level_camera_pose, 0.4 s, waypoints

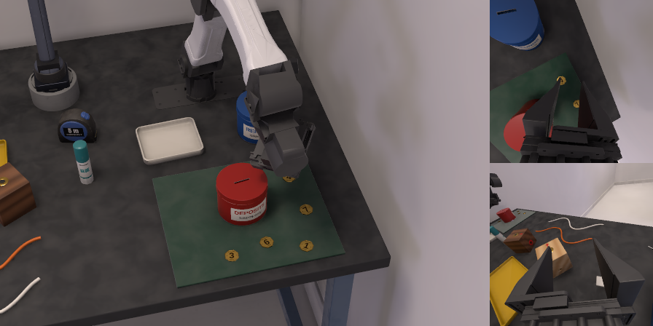R -704 1017 917, 77 22 -61, -63 3 -78, 75. L 92 1031 1059, 24 91 35, 91 -8 -40, 36. Camera 1136, 0 72 70, 100 0 0
R324754479577522439437503422075 L523758515524591535591492460036

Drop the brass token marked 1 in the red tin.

L528760492540587528569491428036
